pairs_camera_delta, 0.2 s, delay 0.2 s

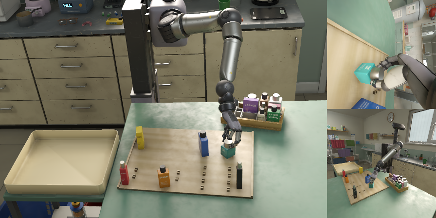R 244 126 1606, -29 90 33, 55 44 -71, 29, tips 12 18 104, 20 60 106, 5 60 105, -8 34 52. Base. Camera 1102, -8 -82 -57

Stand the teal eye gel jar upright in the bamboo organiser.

position x=-1 y=-20 z=-14 grip=-15 thumb thumb_x=+0 thumb_y=+5 thumb_z=-1 index index_x=+0 index_y=-3 index_z=-1 middle middle_x=+0 middle_y=-2 middle_z=-1 ring ring_x=+0 ring_y=+1 ring_z=-1 | base forward=+0 left=+0 turn_left=+0.0
